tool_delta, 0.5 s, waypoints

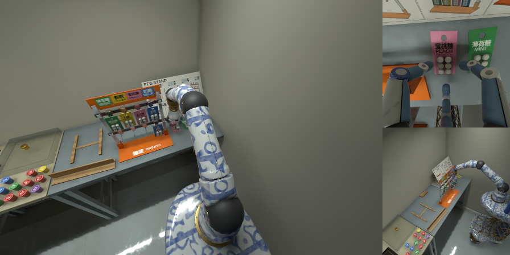R -104 696 646, 0 100 1, 98 0 -20, 59, tips 0 -38 147, 32 19 147, -32 19 146. Base. Head -22 48. Camera 739, 0 74 67, 100 0 0

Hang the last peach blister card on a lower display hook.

R495499524499500499499t500501500i499500500m501499500 B500500500
